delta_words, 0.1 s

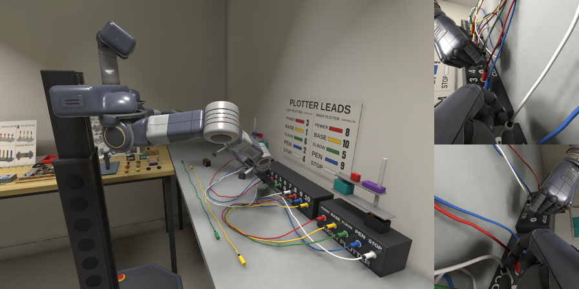R 227 440 915, 55 82 14, -30 4 95, 1, tips 18 36 107, 19 58 108, 7 45 62, -10 43 55, -22 42 50. L 174 442 1098, 59 78 22, -33 -2 95, 1, tips 17 -35 106, 19 -58 108, 6 -45 62, -10 -43 55, -22 -42 50. Base. Camera 486, 0 27 96, 100 1 0

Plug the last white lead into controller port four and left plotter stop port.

R down 1 near 1 close 1t501510495i501491495m500500500r500500500l500500500 L up 1 near 1 close 1t501490494i501509495m500500500r500500500l500500500 B500500500
